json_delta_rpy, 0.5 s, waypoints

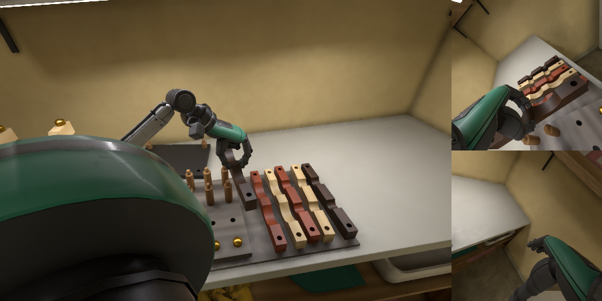R 464 -92 333, 0 0 -100, 100 0 0, 96, tips 15 -12 123, 21 106 124, 4 106 125, -13 107 122, -28 104 102. L 344 448 156, 3 -1 -100, -93 36 -4, 21, tips 15 -29 124, 24 -65 125, 7 -65 125, -10 -42 56, -22 -41 51. Base. Head 56 33. Camera 83 74 520, 44 69 -57, 82 -57 -6

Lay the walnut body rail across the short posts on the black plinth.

{"right": {"position": {"x": 0.1, "y": 0.0, "z": -0.3}}, "left": {"position": {"x": 3.0, "y": 119.5, "z": 13.7}, "rotation": {"roll": 0.2, "pitch": 0.1, "yaw": 19.7}, "grip": 0.07, "thumb": {"thumb_x": 1.5, "thumb_y": -16.6, "thumb_z": -4.9}, "index": {"index_x": -1.1, "index_y": 7.6, "index_z": -1.7}, "middle": {"middle_x": -0.5, "middle_y": 8.5, "middle_z": -3.0}, "ring": {"ring_x": 0.0, "ring_y": -1.5, "ring_z": -0.6}, "little": {"little_x": 0.1, "little_y": -0.6, "little_z": -0.6}}}
